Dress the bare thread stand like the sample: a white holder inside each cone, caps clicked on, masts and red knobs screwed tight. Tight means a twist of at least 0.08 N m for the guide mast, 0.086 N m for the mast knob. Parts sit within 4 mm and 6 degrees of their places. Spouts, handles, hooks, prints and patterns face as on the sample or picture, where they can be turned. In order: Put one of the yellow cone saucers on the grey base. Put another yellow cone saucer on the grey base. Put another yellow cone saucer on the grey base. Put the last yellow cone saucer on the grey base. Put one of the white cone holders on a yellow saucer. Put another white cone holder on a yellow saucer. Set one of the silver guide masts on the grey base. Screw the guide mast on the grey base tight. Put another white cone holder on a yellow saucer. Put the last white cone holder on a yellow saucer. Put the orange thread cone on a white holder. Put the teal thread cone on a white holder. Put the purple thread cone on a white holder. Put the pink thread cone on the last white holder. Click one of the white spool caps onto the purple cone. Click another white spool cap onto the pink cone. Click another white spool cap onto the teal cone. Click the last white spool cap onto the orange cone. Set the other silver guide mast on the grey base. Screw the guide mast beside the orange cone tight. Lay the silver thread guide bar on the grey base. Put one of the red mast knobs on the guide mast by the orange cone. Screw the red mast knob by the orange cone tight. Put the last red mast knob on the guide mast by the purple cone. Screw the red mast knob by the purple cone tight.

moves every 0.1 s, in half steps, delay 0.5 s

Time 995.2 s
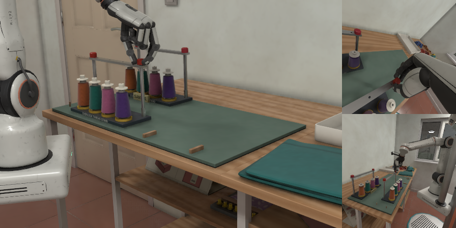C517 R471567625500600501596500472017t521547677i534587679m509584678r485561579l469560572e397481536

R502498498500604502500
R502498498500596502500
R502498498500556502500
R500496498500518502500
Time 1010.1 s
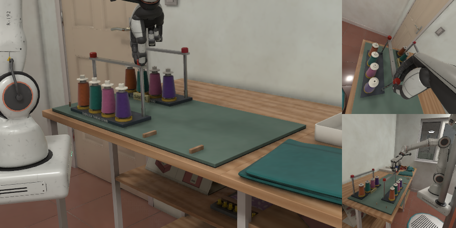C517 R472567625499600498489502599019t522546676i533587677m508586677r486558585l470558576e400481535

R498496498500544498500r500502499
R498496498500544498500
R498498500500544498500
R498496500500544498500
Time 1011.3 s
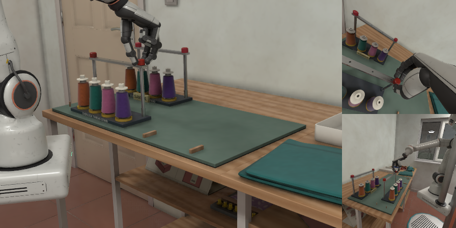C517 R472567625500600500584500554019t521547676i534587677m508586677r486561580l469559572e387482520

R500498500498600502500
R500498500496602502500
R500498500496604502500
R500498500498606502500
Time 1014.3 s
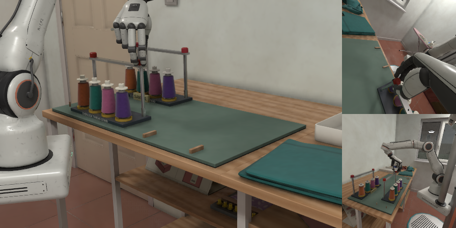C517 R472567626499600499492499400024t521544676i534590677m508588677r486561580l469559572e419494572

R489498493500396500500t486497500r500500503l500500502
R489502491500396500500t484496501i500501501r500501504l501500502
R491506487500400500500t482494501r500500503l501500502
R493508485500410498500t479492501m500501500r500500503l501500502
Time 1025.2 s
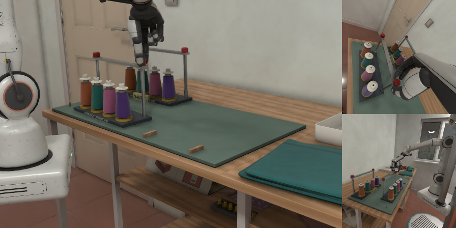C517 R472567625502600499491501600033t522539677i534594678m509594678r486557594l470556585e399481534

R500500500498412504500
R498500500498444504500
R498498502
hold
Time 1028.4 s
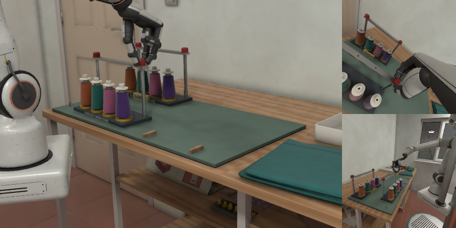C517 R472567624500600499576501565019t519546676i533587678m509587677r486561579l469559572e386482521

R498498502498588500500
R498498504498598502500
R498498504498604502500t502505499i499496498m500495498
R498498504498604502500t501504499
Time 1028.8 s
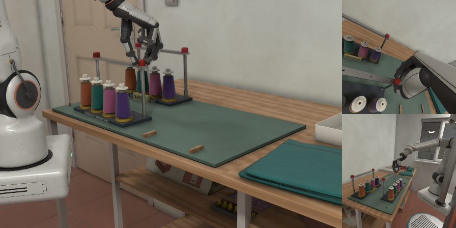C517 R472567625500600500595501532019t520547676i533587678m508587677r486561579l469559572e390481523

R498498504498604502500i499495499
R500498502498604502500
R498500502498602502500
R498500502498580502500t500504499
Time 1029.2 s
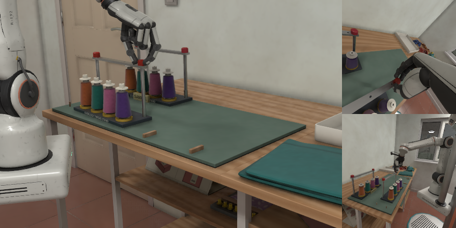C517 R472567625500600501595500469019t521548676i533588678m508588677r486561579l469559572e398481537

R496500502500538502500
R496500502500512502500
Rt500503500
R496498500500500502500
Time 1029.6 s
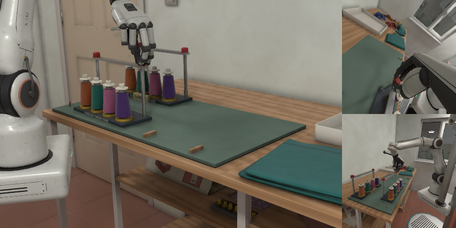C517 R472567625501600500546500411019t522548676i533588678m508588677r486561579l469559572e408486560

R494498499
Rt500502499i500497499m500497499
Rt500500499i500501500m500501500
R496498500502498502500t500499500
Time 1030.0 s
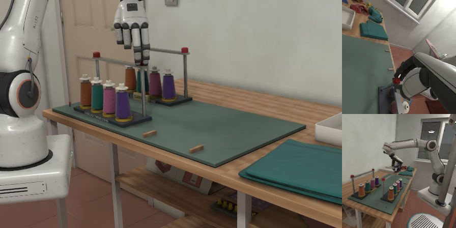C517 R472567625501600499510499401019t521548675i534588678m508588677r486561579l469559572e414491568

R496498500502494500500t500498500i499501500m500502500
R496498498500474500500t500497500i499501500m500502500
R496498498500444500500t500497500i500502500m500503500
R496498498500422500500t500497500i500503500m500503500
R496496496500412500500t500497500i500503499m500501499
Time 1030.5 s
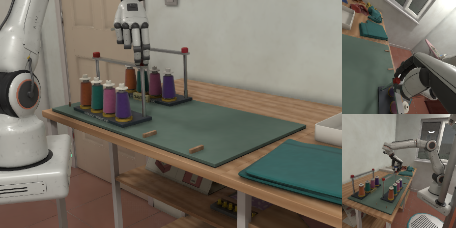C517 R472567626500600499511499401020t521548675i534590678m508589678r486561579l469559572e414491568

R496496496500408500500i500501500m500500499
R496496496502406498500t500497500m500499500
R496496498502414498500t500499500m500500501r500499501l500499501
R498496498502430498500t500499501m500501501r500499502l500499502
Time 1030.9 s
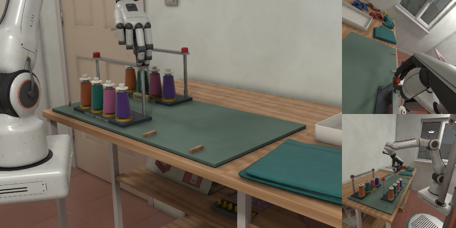C517 R472567626500600499539499408026t521545676i534593679m508592678r486561579l469559572e411489564

R500498498502446498500t500499501r500499505l500499505
R498498496502458498500r500499505l501499505
R498498496502472500500t500499500l502496505
R500496496502486500500t500499500r500497505l501498505
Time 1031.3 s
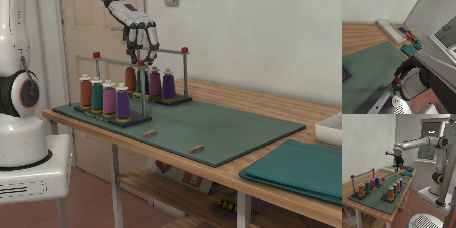C517 R472567625500600499588500453030t521542675i534594679m508592677r486561580l469559572e401482546

R500496498502494500500m501501500r500497505l501498504
Rr500498505
R500500498l501500502
Rr500500502l500501502
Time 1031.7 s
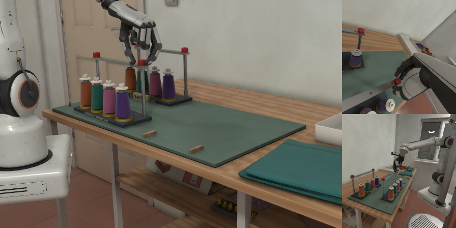C517 R471567625500600499599500489032t521541676i534594679m508593678r486559585l469557577e396481533

Rr500501502
Rt501499500l500501501
hold
Rt500505500i500492499m500495500
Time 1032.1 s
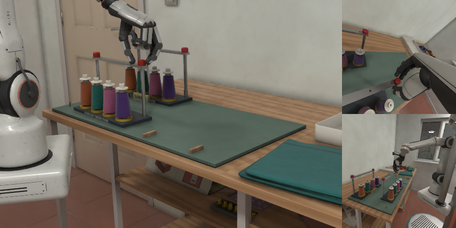C517 R472567625500600499600500493033t521540676i534594679m509594678r486556591l470554582e395481531

Rt500511500i500487499m500489500
Rt500511500m500488500
Rt500502500i500499500m500498499
Rt500503498i499499499m499497497r500500499
Rt501512495i498495497m499493495r500500496l500500496
Rt502520493i498489496m499488495l501501496
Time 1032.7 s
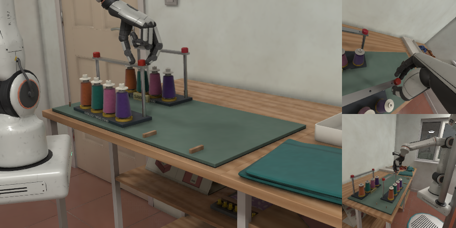C517 R472567625500600499600500493031t521540676i534592678m509593678r486557593l470556584e395481531

Rr500500496l501501496
Rm499488496r500500496l501501496
Rr500500496
R498498498500502500500r499501496l500501497
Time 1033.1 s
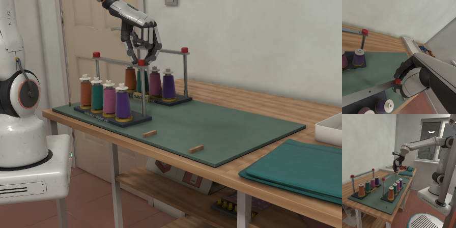C517 R472567625500600499600500493020t521547676i534586678m509590678r486557593l470556584e395481531

R498498498500506500500r499501496l500501497
R498496498500522500500
R498496496500544500500m500488495r500501497l500501497
R500498498500560500500
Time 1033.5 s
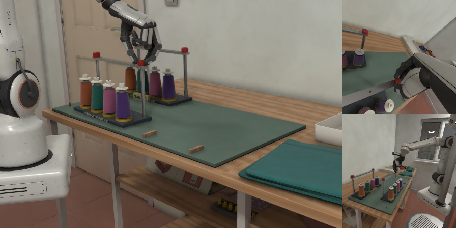C517 R472567625500600499600500493016t522549675i534584677m509589678r486557588l470557579e395481531

R498498498500570500500r500502498l500501498
R498496498500574500500
R496498498498576502500
R496498498498560502500r499502499
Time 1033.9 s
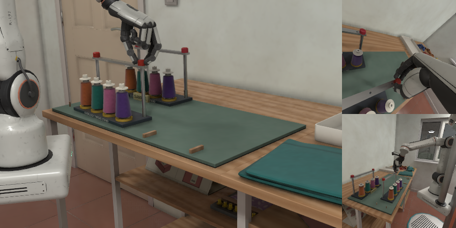C517 R472567625500600499599500486016t521549675i534584677m508589678r486557583l469558575e396481533

R496498498500530502500
R494498495500508502500
hold
hold
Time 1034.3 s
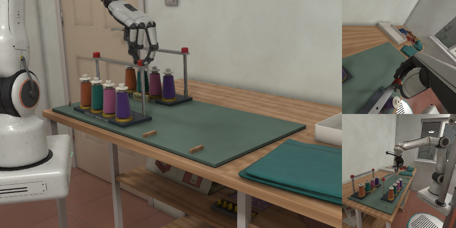C517 R472567626501600500581499441016t520549675i534584677m509589678r486559580l469559573e402483547

R494496495500492502500t503509498i499496499m500493498
R494496495500486500500t500499500i500499500m500499500
R494496495500482500500i500501500m500501500
R494496497500482500500t499499500i500501500m500502500
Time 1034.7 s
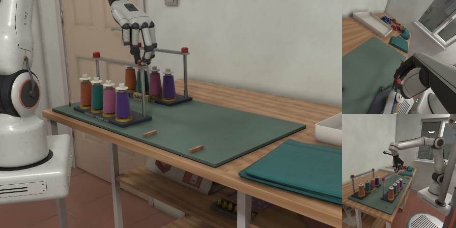C517 R473567626501600500562499422016t518549675i534583677m509589678r485561580l469559572e406485555

R496496498t500499499i499502499m500502499
Rt500497499i499501499m500502499
Rt501492501i499508500m500506500r500497504l501498503
Rt502492501i499509500m500505500r501495505l500498504
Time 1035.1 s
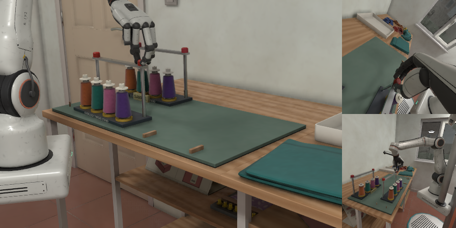C517 R472567626501600499566499425017t519549675i535584678m509590679r485561580l469559572e405484554

Rt502494501i499509500m500501500r500498508l501497508
R500498498500498500500t501497501i499502500r500499505l501499505
R500498498500496500500t501498501r500499505
R500500496500494500500r500500503l500500502
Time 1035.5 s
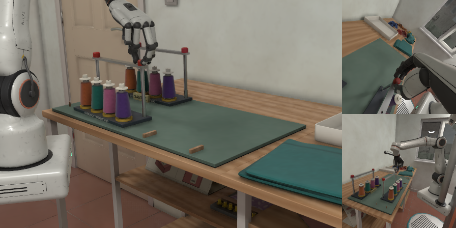C517 R472567626501600499572499430022t519547675i535588677m509593678r485561580l469559572e404484552

R501500494500472500500r500500503l500500502
R503498490502438500500r500500503l500500502
R503498488502420500500r500500503l501500502
R501498492502426500500r500501502l501500502
